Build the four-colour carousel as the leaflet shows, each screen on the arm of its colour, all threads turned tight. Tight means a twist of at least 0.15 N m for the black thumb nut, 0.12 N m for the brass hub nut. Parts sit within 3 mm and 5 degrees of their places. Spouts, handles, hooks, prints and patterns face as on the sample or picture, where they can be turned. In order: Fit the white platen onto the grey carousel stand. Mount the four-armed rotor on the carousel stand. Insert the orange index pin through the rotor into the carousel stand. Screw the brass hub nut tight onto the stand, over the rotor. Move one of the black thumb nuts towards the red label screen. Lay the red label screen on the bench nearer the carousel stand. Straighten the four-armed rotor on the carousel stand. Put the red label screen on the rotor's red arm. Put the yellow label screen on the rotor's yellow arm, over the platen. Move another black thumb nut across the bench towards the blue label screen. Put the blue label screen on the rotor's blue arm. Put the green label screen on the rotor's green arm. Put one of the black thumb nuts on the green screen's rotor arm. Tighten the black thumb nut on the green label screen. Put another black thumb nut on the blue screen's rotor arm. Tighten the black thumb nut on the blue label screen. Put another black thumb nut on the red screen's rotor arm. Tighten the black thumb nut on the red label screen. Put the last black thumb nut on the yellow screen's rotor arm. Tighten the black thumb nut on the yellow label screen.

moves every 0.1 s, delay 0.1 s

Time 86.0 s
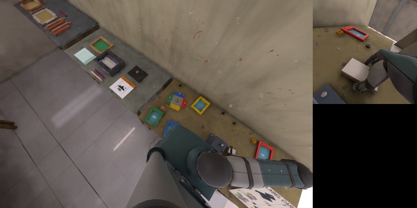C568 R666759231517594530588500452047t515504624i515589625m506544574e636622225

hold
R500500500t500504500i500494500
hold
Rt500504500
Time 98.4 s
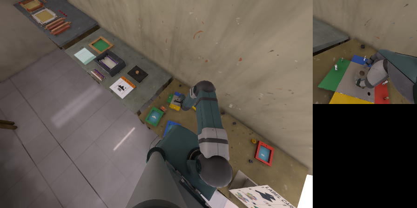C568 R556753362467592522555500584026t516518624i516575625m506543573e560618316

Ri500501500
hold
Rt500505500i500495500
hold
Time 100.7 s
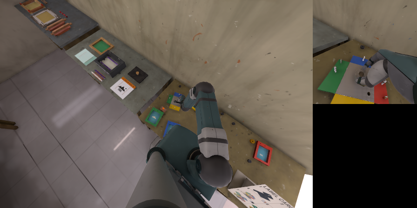C568 R556754362467592522555500583008t516528623i516559623m506544564e560620316

R499479500t501510497i501492498e500479500
R500501500t499492504i498509505m500499511e500501500
Rt499494504i498508505
Rt500497503i499505504
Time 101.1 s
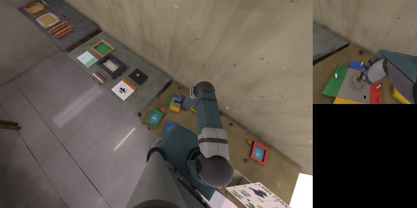C568 R556754363467592522555500584000t516539621i517551622m507544565e560619316

Rt500504501i500498501
Rt500506500i500495500
R500500500t500502500
Rt500485500i499516500
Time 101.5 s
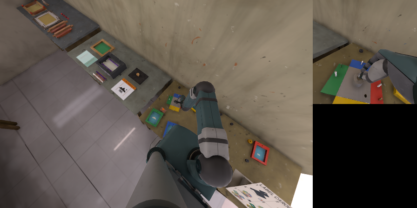C568 R556754362467592522555500584000t515537625i516555626m506543574e560619316

Rt500474500i499527500
Ri499525499
hold
hold
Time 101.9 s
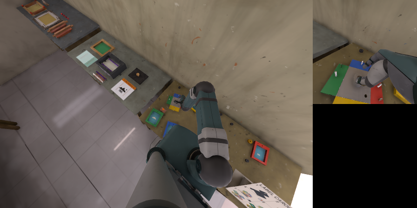C568 R556754362467592522555500584027t515518625i515576626m506543574e560619316

hold
hold
hold
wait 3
R500508499t500503500i500498500
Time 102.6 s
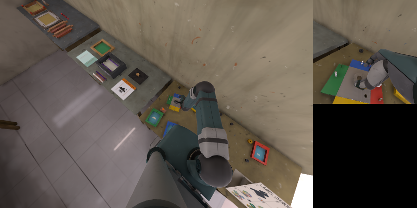C568 R556754362467592522555500584035t515512624i515581625m506543574e560619316

R500516499t501509499i501493500m500500499
R500518499t500505500i500496500m499500500
R500516500t500499500i500500501
R500513500t500497500i500503500m500500501
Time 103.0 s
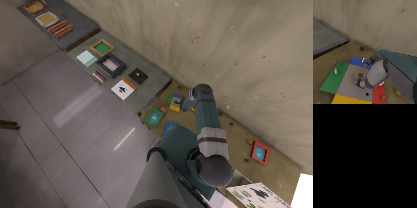C568 R556759362467592522555500584027t516518624i515576625m506543574e560624315

R500512500t500497500i500502500
R500512499
R501510500
hold
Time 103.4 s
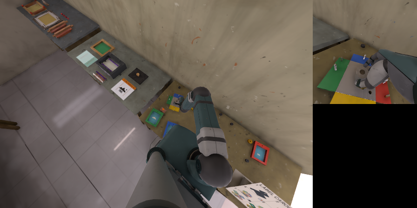C568 R556765362467592522555500584031t515515624i515579625m506543575e559630314

R501501500
Rt500505500i500495500
hold
Rt500505500i500495500
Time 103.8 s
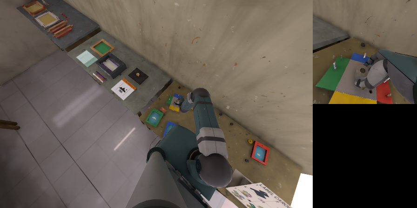C568 R556766362467592522555500584030t515516624i515578625m506543575e560632314

Rt500504500i500495500
Rt500504500i500495500
Rt500499500i500495500
R500500500i500495500
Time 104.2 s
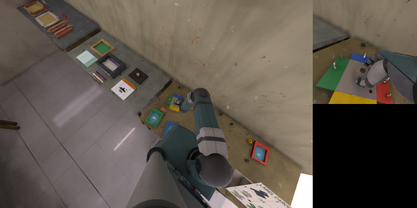C568 R556766362467592522555500584022t515520624i515571625m506543575e560632314

Rt500505499i500495499m500500499
Rt501516497i502486496m500500497
Rt502525494i503478493
Rt502526493i504476492m500500497
Rt501526493i503475492m500500497
Ri503475491m500500497
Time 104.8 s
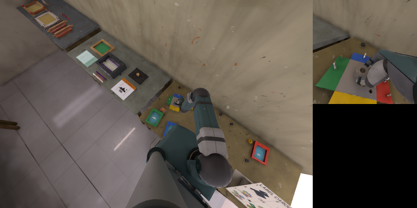C568 R556766362467592522555500584019t516522624i516569625m506543572e560632314

Rm500500497
Rm500500497
hold
R500496499m500500497
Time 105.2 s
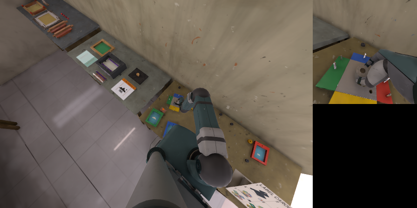C568 R556766362467592522555500584019t515522624i515568625m506544567e560632314

R500493499
R500491501m500500497
R500491501
R500494500t505526493m500501498
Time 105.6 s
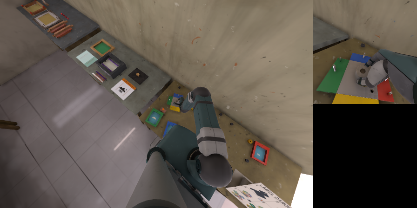C568 R556764362467592522555500584019t513522624i515568625m507544564e560630314

R500494499
hold
hold
R500491500
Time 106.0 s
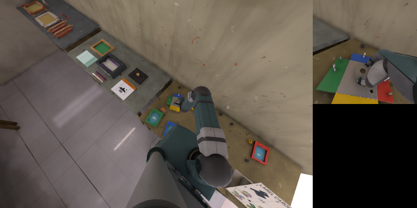C568 R556763362467592522555500584020t514522624i515568625m506545563e560628314

R500485500
R500481500
R500482499
R500484500
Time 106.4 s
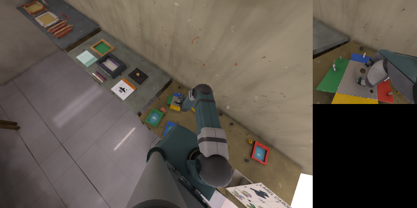C568 R556758362467592522555500584020t514522624i515568625m506545563e560624315

R500488500
R500492499
hold
hold
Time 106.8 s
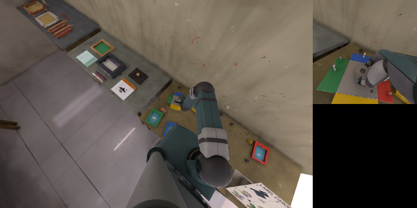C568 R556754362467592522555500584020t514522624i515568625m506545563e560619316

hold
R500487500
R500475499
R502465498
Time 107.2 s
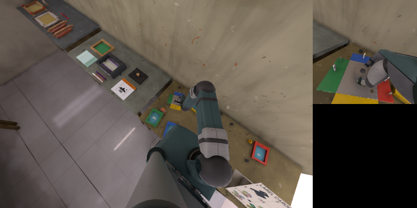C568 R556751362467592522555500584020t514522624i515568625m506545563e560618316

R504461494500501500500
R508460489500502501500
R512464483500504501500t505527492i504476492
R517469478500505500500
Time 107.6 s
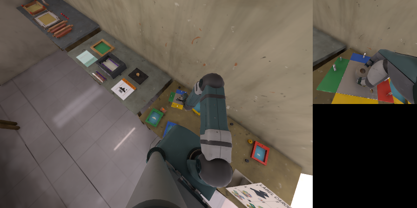C568 R559736359467592523557500582020t514522624i515568625m506545563e561603315

R520474474500505500500
R522477472500506500500
R522479471500507501500
R522480470500508501500
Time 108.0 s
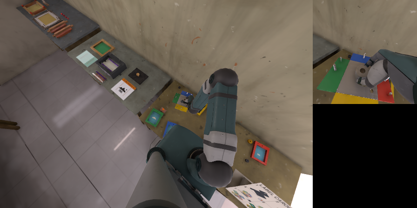C568 R567725348469592526564500577019t514522624i515568625m506545563e567591313

R523481470500508500500
R524483469500508500500
R523486467500508500500
R523490466500509500500
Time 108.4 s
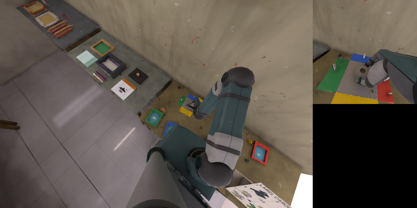C568 R577718335472591530573500568019t514522624i515568625m506545563e576585309

R523493465500510500500
R522496464500510501500
R522498464500511501500
R522498464500511500500
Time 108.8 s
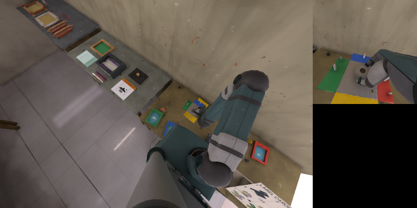C568 R587717320476591534582501557019t514522624i515568625m506545563e586584304

R522498463500511500500
R523499464500512500500
R523499464500513501500
R522498464500514501500
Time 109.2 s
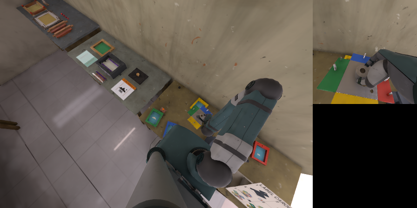C568 R597717306482591538591501541019t514522624i515568625m506545563e599587298

R521498463500514500500
R519498462500514500500
R517498462500514500500
R515498463500514500500
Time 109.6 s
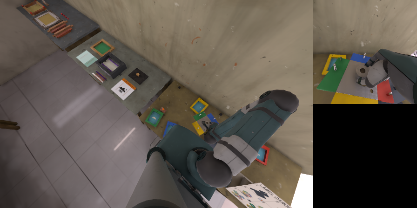C568 R605717290490591541598501521019t515522624i515569625m506545563e612591288

R514499463500514500500
R515499465500514500500
R517498467500514500500
R519498468500514500500
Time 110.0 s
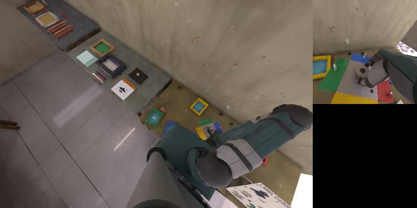C568 R612717276498591542600501501019t515522624i515568625m506545563e623594275

R520499468500514500500
R522500469500514500500
R524501469500514500500
R526503469500514500500
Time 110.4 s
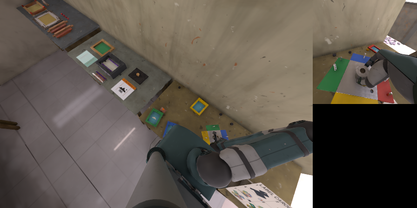C568 R621718263507591542598502480019t515522624i515569625m506545563e630594259

R527505470500513500500
R523509475500510500500
R517512481500507500500
R509513489500504500500
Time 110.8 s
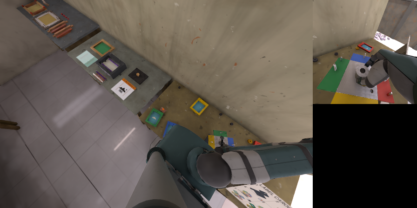C568 R632722252514590540593502463019t515522624i515569625m506545563e634594245

R503512496
R500506499
hold
R499498499
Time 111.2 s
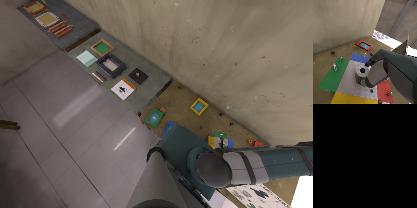C568 R634726250515590540592502461019t515522624i514569625m506545563e635599242

hold
hold
R500500501501500499500
R499502501501501498500
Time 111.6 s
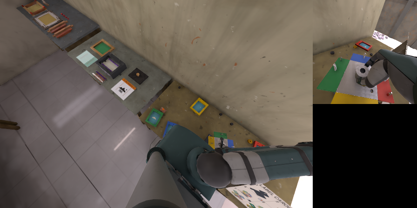C568 R634727250515590540592502461019t515522624i514569625m506545563e635600242

R499503500
R499503500
R499504500
R499504500
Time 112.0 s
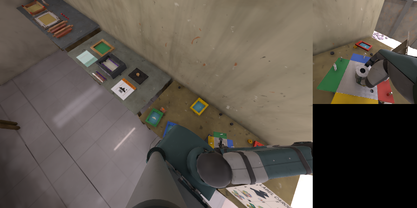C568 R633729250517590541592501461019t515522624i514569625m506545563e636603242

R500503500
R500503500
R499503500
R499503500
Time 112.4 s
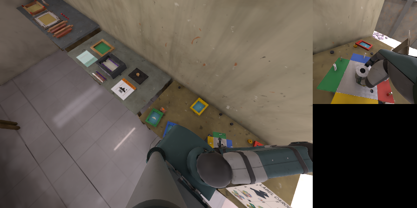C568 R634732250517590541592501461019t515522624i514569625m506545563e636606242

R499504500
R500504500
R500503500
R499503500
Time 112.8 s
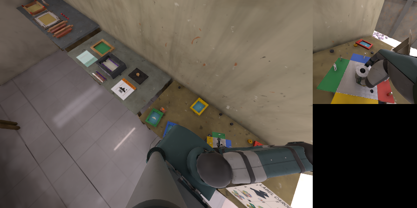C568 R634734250517590541592501461019t515522624i515569625m506545563e636608242

R499504500
R500503500
hold
hold
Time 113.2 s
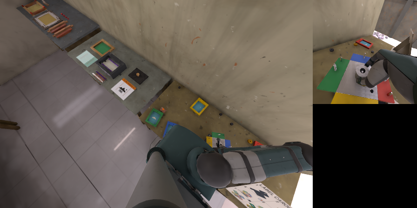C568 R634736250517590541592501461019t515522624i514569625m506545563e636611242

hold
R500497501498497500500
R500497501495494501500
R501497501493492502500
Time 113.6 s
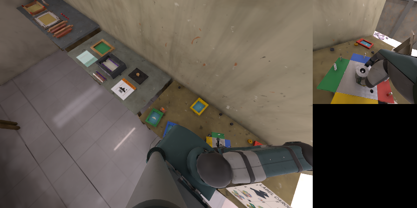C568 R633736250515591539593500463019t515522624i515569625m506545563e636610242

R501497501491490502500
R501497502490487502500
R501498502489486503500
R501498502489486502500
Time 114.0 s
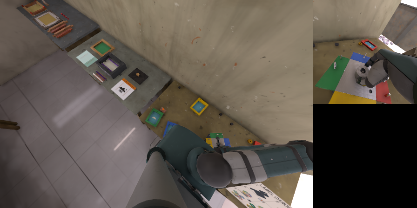C568 R634736251507596528598499479019t515522624i515568625m506545563e636606243

R501498502489486501500
R501497502489485501500
R500498502489485501500
R500498502490485500500
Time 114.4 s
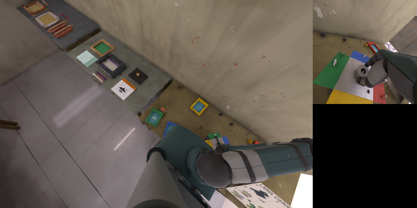C568 R634737251500599510600500504019t516522624i515568625m506545563e635602246

R500498502490485499500
R500498502490485498500
R499498502490485498500
R499498502491485497500t501526492
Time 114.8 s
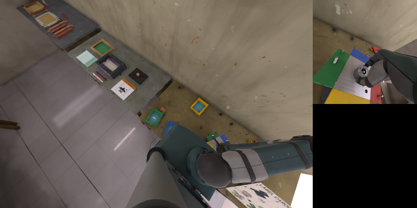C568 R634737251501600497597499523019t517522624i515568625m506545563e635601247

R499499502491485497500
R499499502491485496500
R499499502491486496500
R499499501492487496500
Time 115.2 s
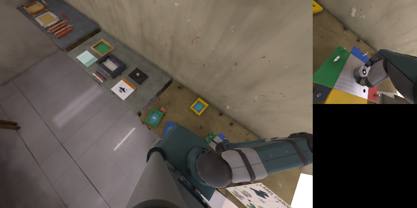C568 R634737251509598484590499544019t516522624i515568625m506545563e634601250

R499499501493489496500
R499498501495492497500
R499498500497495498500
hold
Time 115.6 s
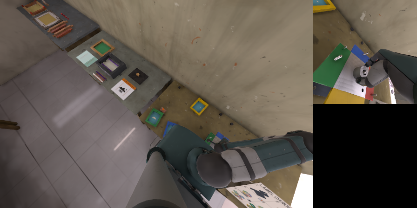C568 R634737252516596477582500557019t516522624i515568625m506545563e634603252

hold
hold
R500500500t500526492
R500503500
R500504500
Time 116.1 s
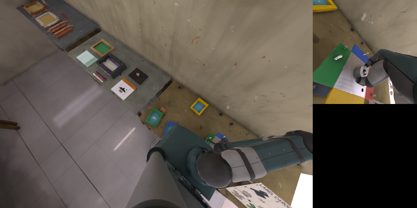C568 R634738252517596476582500557019t516522624i515568625m506545563e634603252

R500504500
R500503500500500500500
R500502500
hold
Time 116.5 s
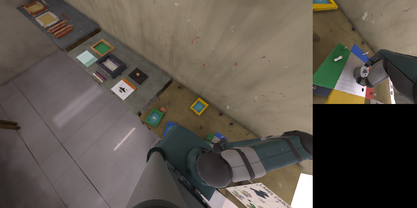C568 R634740252517596477582500557019t515522624i515568625m506545563e634606252

R500498499
hold
R500500499t500520495i503481495
Rt500507499i501494499
R500500499t500499500i500501500
Rt500497500i500503500
